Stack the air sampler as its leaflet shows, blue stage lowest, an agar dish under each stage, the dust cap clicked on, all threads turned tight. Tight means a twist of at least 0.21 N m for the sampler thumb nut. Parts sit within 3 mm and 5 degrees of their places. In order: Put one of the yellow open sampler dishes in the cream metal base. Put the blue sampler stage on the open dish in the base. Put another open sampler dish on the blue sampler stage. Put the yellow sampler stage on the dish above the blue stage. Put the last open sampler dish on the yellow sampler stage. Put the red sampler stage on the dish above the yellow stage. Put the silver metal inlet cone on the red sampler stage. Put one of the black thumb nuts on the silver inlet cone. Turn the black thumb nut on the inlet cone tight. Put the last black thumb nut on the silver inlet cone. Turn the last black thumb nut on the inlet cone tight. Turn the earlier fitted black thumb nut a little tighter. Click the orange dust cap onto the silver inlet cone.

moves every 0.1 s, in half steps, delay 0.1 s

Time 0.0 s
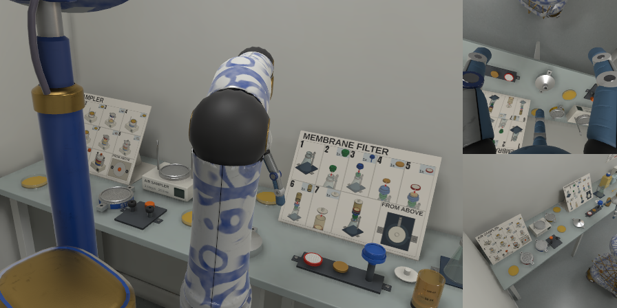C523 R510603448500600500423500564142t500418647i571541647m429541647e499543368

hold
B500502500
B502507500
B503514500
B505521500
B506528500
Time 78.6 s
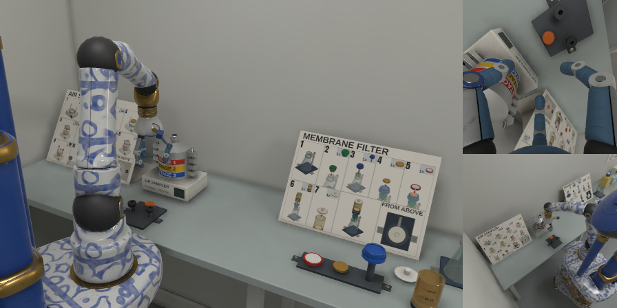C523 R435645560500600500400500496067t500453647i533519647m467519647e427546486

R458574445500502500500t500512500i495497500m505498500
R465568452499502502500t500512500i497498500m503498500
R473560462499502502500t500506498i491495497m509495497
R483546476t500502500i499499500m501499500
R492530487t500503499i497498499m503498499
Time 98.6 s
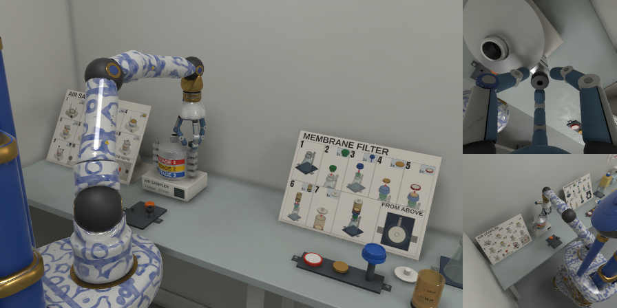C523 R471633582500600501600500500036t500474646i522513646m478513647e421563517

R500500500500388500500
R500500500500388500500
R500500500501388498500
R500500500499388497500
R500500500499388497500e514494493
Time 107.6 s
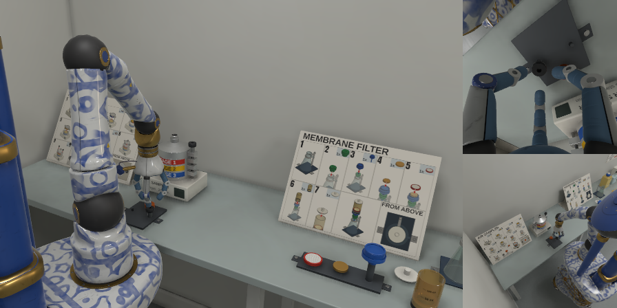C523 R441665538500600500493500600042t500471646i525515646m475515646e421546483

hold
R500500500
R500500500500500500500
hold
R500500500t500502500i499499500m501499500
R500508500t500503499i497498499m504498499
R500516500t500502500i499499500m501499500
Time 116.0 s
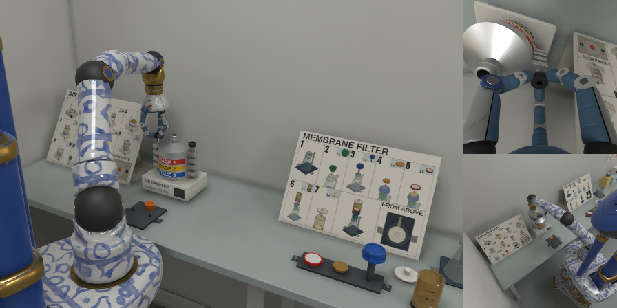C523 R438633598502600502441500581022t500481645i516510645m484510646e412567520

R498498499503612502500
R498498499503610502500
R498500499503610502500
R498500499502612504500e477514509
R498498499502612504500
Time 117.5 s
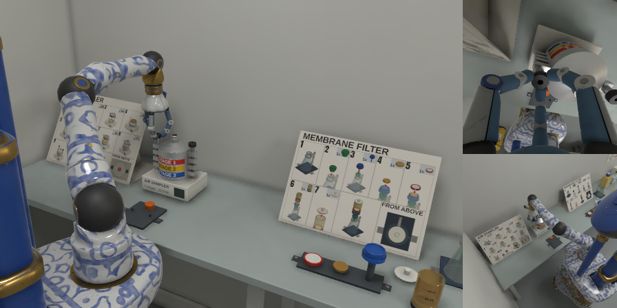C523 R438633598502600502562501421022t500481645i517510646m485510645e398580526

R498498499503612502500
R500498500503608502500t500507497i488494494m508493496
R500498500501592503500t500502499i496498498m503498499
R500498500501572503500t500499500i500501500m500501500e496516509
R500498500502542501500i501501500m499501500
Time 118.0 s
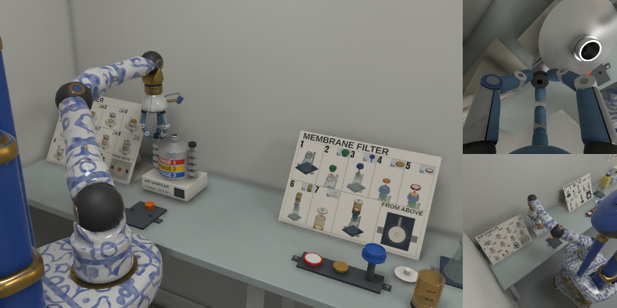C523 R438633598502600501473502404023t500480645i518510646m485510645e396585529

Rt500499500i501501500m498501500
Rt500498500i502501500m497501500
Ri501501500m498501500
hold
Rt500499500i501501500m498501500
R500500500500486500500t500498501m497501501
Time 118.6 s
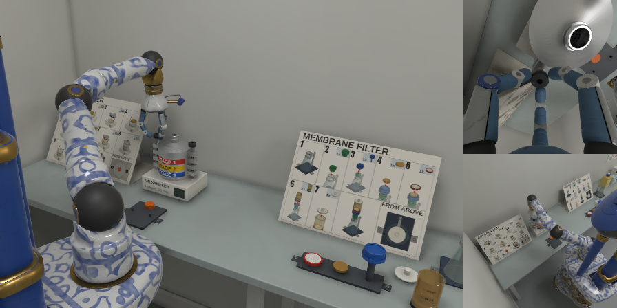C523 R438633598502600502462502408029t500477646i520511646m482512645e395585529

R500500500498460499500i502501500m496501501
R501500498497430498500t500498501
R501500498497406498500e506486492
R500498500498392499500
R500500500497388498500i500501501
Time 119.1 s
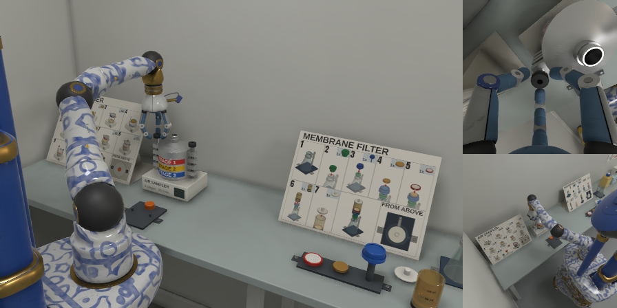C523 R438633598502600502528501404035t500475647i522512646m478513646e397582527

R501500498497388498500e510482490
R500500500497388498500
R500498500497390498500
R500498500497390498500e512482489
R501498498498388499500
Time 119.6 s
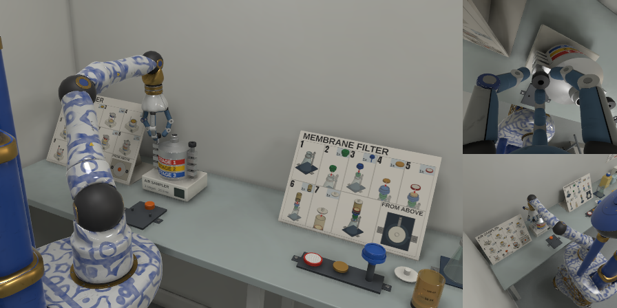C523 R438633598502600501597498475035t500475647i522513647m478513646e401576525

R500500500498388499500
R500500500497388498500e514486493
R500500500498388496500
R500500500497388498500
R501498498497388498500
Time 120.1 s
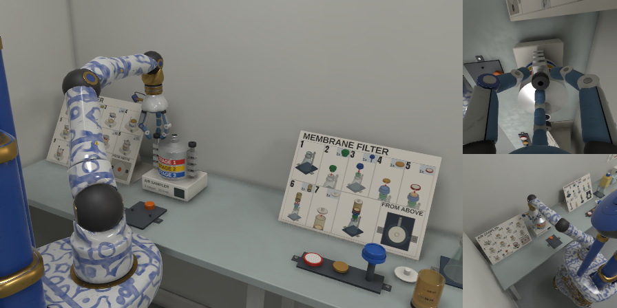C523 R438633598502600502577497563035t500475647i522513647m478513646e405571522

R500498500497390498500e516488494
R500500500497390498500
R500500500497388498500
R501500498497388498500
R500500500497388498500e516490494
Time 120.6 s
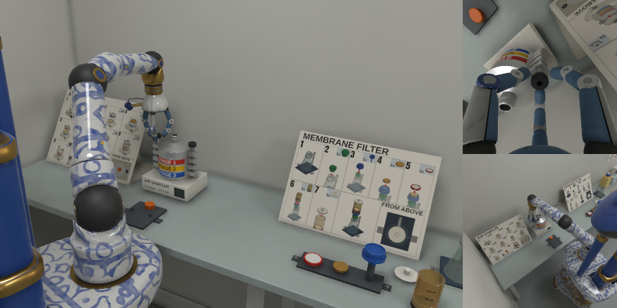C523 R438633598502600502485499599035t500475647i522513647m478513646e411568520

R500500500497388498500
R500500500497390498500
R501498498497390498500
R500500500497388498500e517494497
R500500500498388499500
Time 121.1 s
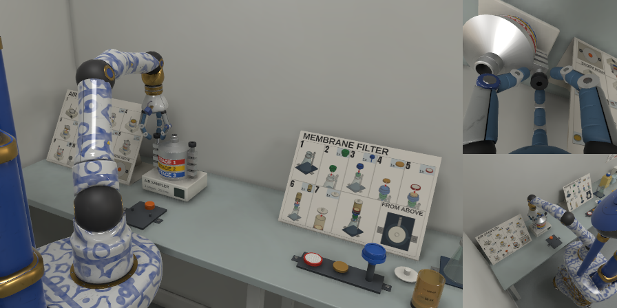C523 R438633598502600501407501538035t500475647i522513647m478513646e416565519

R500500500497388498500
R501498498497388498500
R500498500497388498500e515496496
R500500500498390499500
R500500500498400499500t500505500i495497500m503498501
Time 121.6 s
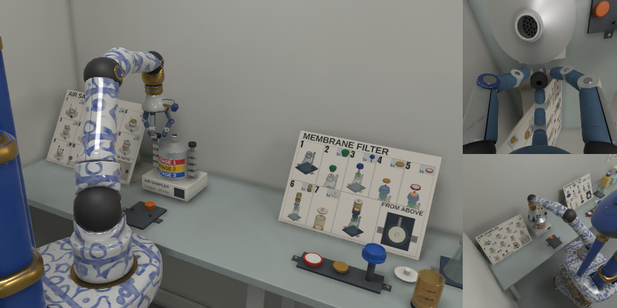C523 R438633598502600501421502439035t500475647i522513647m478513646e421564518

R503500499498416499500
R500500500498442499500t500505500i495497499m504498500
R497500501500474500500t500503500i495497500m505497500
Rt500500499i495497500m505497500
R500498500500500500500i499499500m505497500
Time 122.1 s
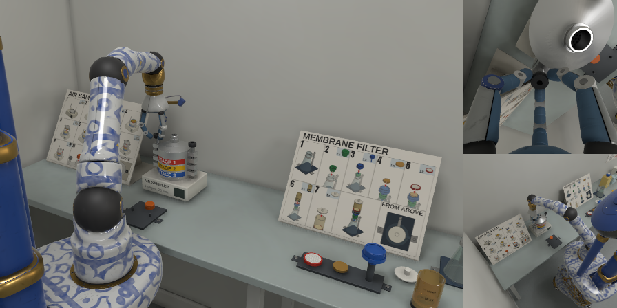C523 R438633598502600502463502407025t500479647i517511647m483510647e423563517

R500500500t500503499i497498498m502499499
R500500500500516500500t500509497i490494494m509495495
R500500500502542501500t500514495i483490491m515491491e487502501
R500500500502570501500t500512495i484491492m514492492
R501498498502594501500
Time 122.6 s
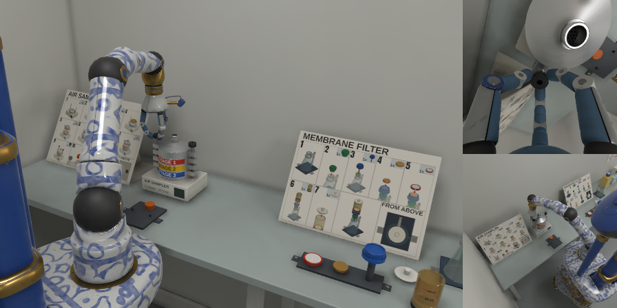C523 R438633598502600502445502417022t500480646i516510647m485509646e421564518

R501498498503606502500t500512495i484491492m514492492
R501498498503610502500t500514494i483490491m516491491e478504504
R501498498503612502500t500516493i481489489m518490489
R501498498502612501500m519489489
R501498498503612502500i481488489
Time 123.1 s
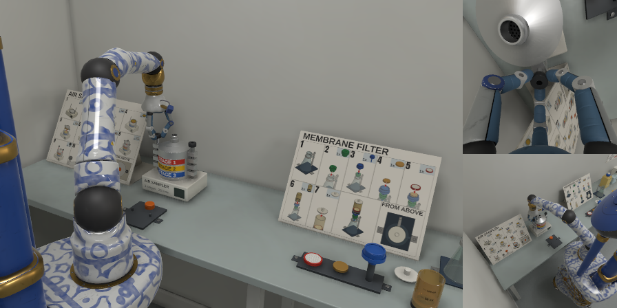C523 R438633598502600502400502500021t500481646i515510647m484509646e416565519

R499498497503612502500e477510506
R499498497502612504500
R498498499502612504500
R499498497503612502500
R499498497503612502500e477510506
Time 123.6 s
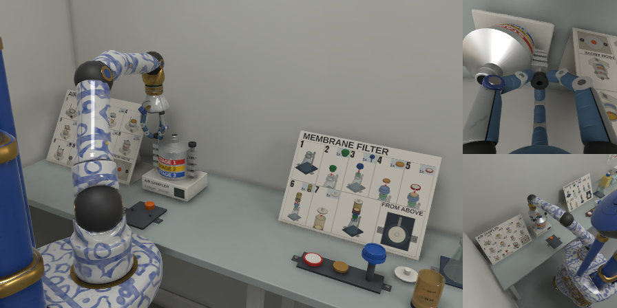C523 R438633598502600502458499591021t500481646i515511647m484509647e412567520

R498498499503612502500
R498498499503612502500
R498498499503612502500
R498498499503612502500e477516509
R498498499503612502500
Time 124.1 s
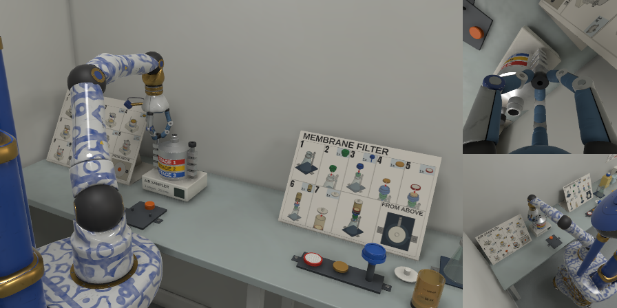C523 R438633598502600501548498587021t500481646i515511647m484510647e406571522

R498498499503612502500
R498498499503612502500e480518508
R498498499503610502500
R498498499503610502500
R498498499503612502500e482520509
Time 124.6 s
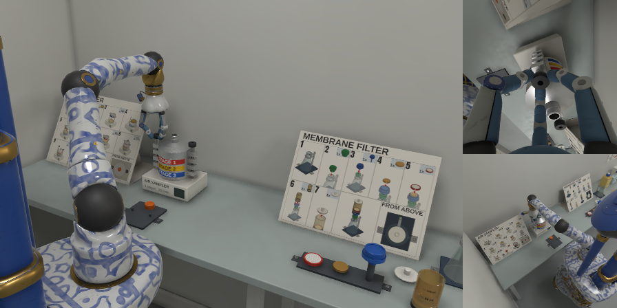C523 R438633598502600501600498503021t500482646i516511647m485510647e401575524

R498498499503612502500
R498496499503612502500
R498496499503612502500
R498498499503612502500e485524511
R500498500503612502500
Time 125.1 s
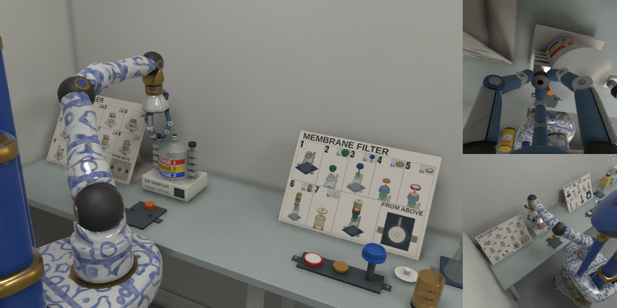C523 R438633598501600502554501416021t500481646i516510647m486510647e397581527

R500498500502612501500
R500496500502602501500t500508496i489494495m509494495
R498496499503584502500t500501500i499500500m500500501
R499498497502556501500t500499500i501501500m499501500e492512504
R501498498500526500500t500499500i501501500m498501500
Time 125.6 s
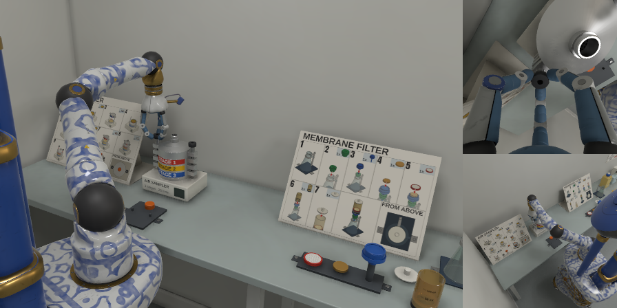C523 R438633598502600502468502405024t500479647i518510648m485510647e395585529

Rt500499499i501502499m498501499
Rt500498499i502502499m497501499
Rt500495499i505503499m494503500
Rt500494499
Rt500497500i503501500m496502500
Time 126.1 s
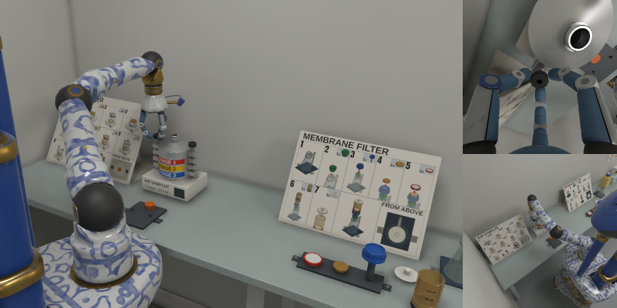C523 R438633598502600501462502408033t500475646i521513647m481512646e395585529

R500500500500496500500t500500501m498500500
R500500500500474500500
R500498500498444499500t500501500
R500498500498416499500
R500500500497398498500e507484493
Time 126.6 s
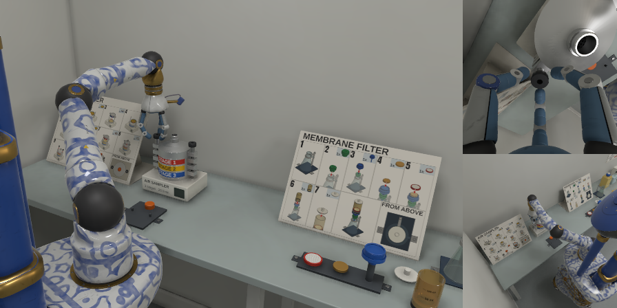C523 R438633598502600501489502401037t500474647i523514647m478513647e396583528

R501500498497390498500
R500500500497388498500
R500498500498390499500e510482490
R500498500497390498500
R500500500498388496500
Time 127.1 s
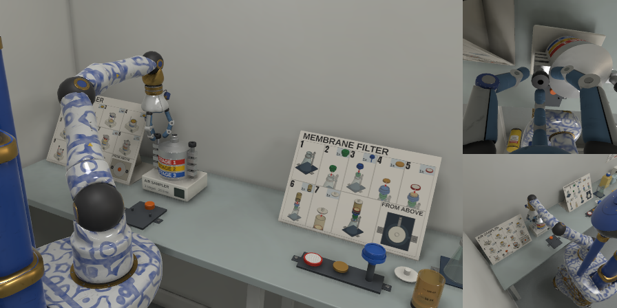C523 R438633598502600501579500438037t500474646i523514647m478513647e399578526

R501500498497388498500e512482489
R501500498497388498500
R500500500497388498500
R500498500497388498500e516484491
R500498500497388498500
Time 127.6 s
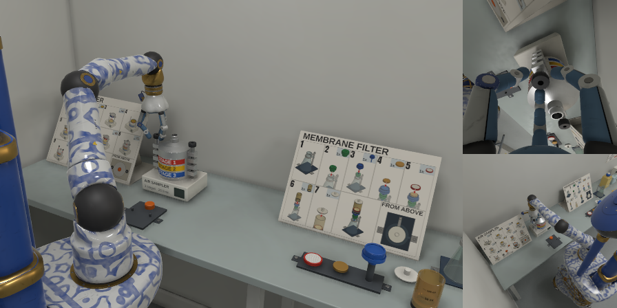C523 R438633598502600502593498537037t500474646i523514647m478513647e403573523

R500500500497388498500
R501500498497390498500
R501500498497390498500e517488492
R500500500497388498500
R500500500497388498500
